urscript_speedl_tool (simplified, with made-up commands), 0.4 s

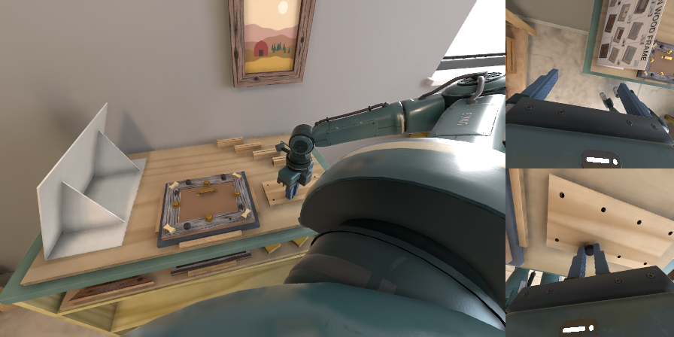R 126 479 410, 0 100 0, 73 0 68, 16. L -580 109 138, -7 94 33, 98 1 19, 110. Base. Head -45 42. Camera 522, 0 67 74, 100 0 0

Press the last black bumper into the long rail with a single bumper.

right: speedl(in_tool([0.005, -0.020, -0.047, 0.00, 0.00, 0.00]), a=5)
right: rq_move(255)
left: speedl(in_tool([0.000, 0.000, 0.000, 0.00, 0.00, 0.00]), a=5)
left: rq_move(0)
set_base([0.000, 0.000, 0.000])
set_head([0.00, 0.00])
